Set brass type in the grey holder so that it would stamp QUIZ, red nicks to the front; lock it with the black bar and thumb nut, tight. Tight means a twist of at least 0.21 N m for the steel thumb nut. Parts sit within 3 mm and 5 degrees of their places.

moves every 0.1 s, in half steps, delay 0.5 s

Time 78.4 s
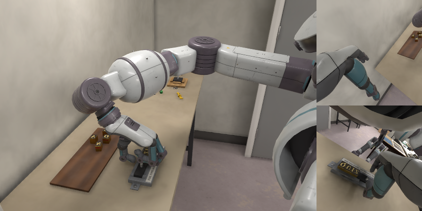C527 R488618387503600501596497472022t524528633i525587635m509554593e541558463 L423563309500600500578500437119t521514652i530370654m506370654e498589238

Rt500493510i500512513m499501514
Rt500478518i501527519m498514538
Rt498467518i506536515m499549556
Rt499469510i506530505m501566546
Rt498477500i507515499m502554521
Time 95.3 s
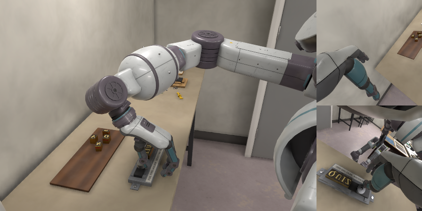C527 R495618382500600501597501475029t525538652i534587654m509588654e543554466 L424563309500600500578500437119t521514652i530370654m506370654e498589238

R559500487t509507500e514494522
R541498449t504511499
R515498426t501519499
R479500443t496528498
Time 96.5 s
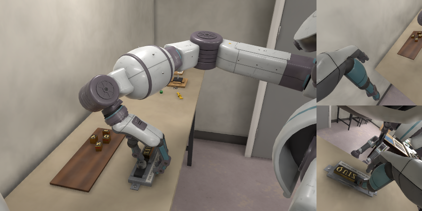C527 R491618386500600502596501473035t543531652i534587654m509588654e542555464 L423563310500600500577500437119t521514652i530370654m506370654e497589238

R461498460t495512496e468506447
R464498458t496508497e472502451
R485498472t494506498e487500475
Rt498503499
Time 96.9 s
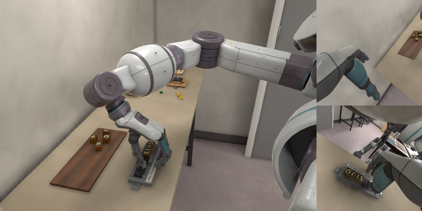C527 R493619393499600501597501474036t516531653i534587654m509588654e545555470 L423563309500600500578500437119t521514652i530370654m506370654e498590238

Rt500499500
R502498504t502497501
R501488502t504496501
R500478500t506496502
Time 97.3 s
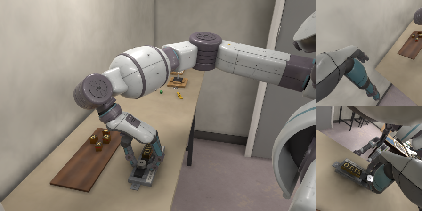C527 R487619389500600501597500475028t512538650i534587654m509588654e542555464 L423563309500600500578500437119t521514652i530370654m506370654e498589238

R500478500t509495502
R500486500t507495502
Rt505496501
hold
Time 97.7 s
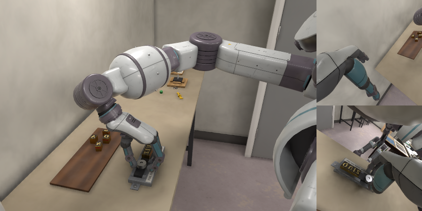C527 R487618388500600501597501475030t511536651i534587654m509588654e541555463 L423563310500600500578500437119t521514652i530370654m506370654e498590238

R500510500
R500518500
R500522500e500504500
R500516500e500500500
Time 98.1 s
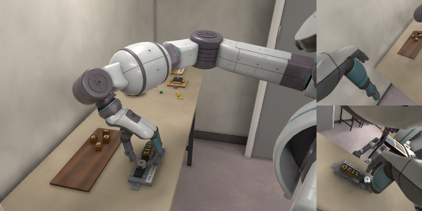C527 R487614388500600501597501475036t520531653i534587654m509588654e542554463 L423563309500600500578500437119t521514652i530370654m506370654e498589238

R500508500
hold
hold
R500500500
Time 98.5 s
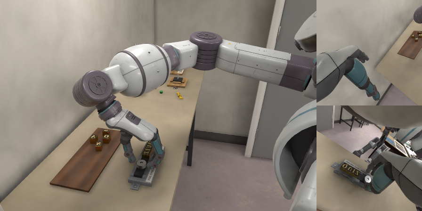C527 R487617388500600501597500476038t521529653i534587654m509588654e541555463 L423563309500600500578500437119t521514652i530370654m506370654e498589238

R502500495
R506500472
R511498451
R524498456e493498486
R534500478e503494505
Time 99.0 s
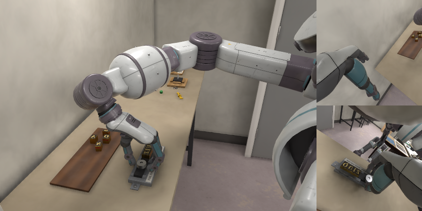C527 R487618388500600501597501476038t521529653i534587654m509588654e541555463 L423563309500600500578500437119t521514652i530370654m506370654e498590238

R522500507
R499500523
R482500534
R483502541
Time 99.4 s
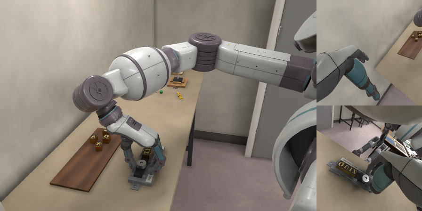C527 R488618384500600501597501476038t521529653i534587654m509588654e540556461 L423563310500600500578500437119t521514652i530370654m506370654e498589238

R503502544t506499501e519496531
R526500541t508501501e522492538
R545500526t508504500e526490541
R555500505t506509499
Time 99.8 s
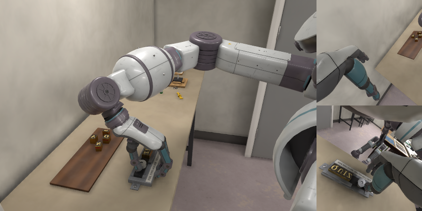C527 R492618382499600501597501476037t519530653i534587654m509588654e541555463 L424563309500600500578500437119t521514652i530370654m506370654e498590238

R553498481t502509499
R547500464t502517498
R523500445t500528498e484496474
R495498435t496534497
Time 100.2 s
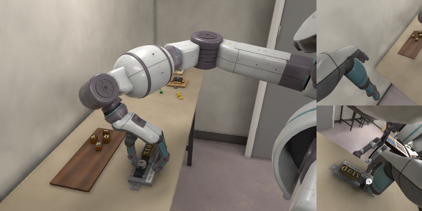C527 R492618390499600501597501476045t519522654i534587654m509588654e544555467 L423563309500600500578500437119t521514652i530370654m506370654e497590238

R460502453t494514498
R443502487t496498500
R452502516t497491501e491500482
R469500528
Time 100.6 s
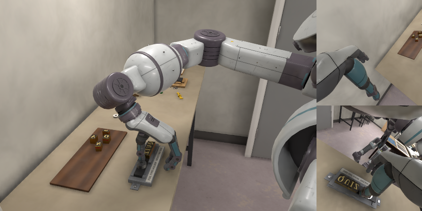C527 R500619389499600502597502475059t529507654i534587654m509588654e547555472 L423563310500600500577500437119t521514652i530370654m506370654e497590238

R481500537t499493501
R487502541t502494501
R504502546t506495501
R526502541t508499501e523492540
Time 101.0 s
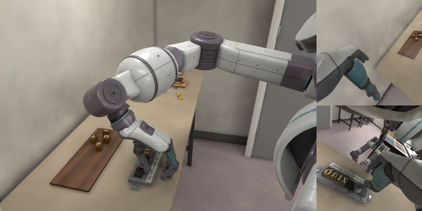C527 R495618380500600501597500476029t523537652i534587654m509588654e541555463 L423563309500600500578500437119t521514652i530370654m506370654e498589238

R545498526t508503500
R548496509t505507500
R513498511t502508499
R472500519t501510499e497498495
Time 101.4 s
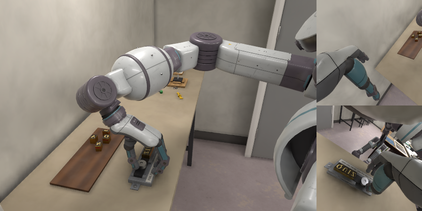C527 R490618387500600501597500476041t516526653i534587654m509588654e542556465 L423563309500600500578500437119t521514652i530370654m506370654e498590238

R446498497t498504499e480498466
R446492465500504500500t497501500e470496448
R466492461500526500500t497499500e483502473
R488494481498554501500e514512527
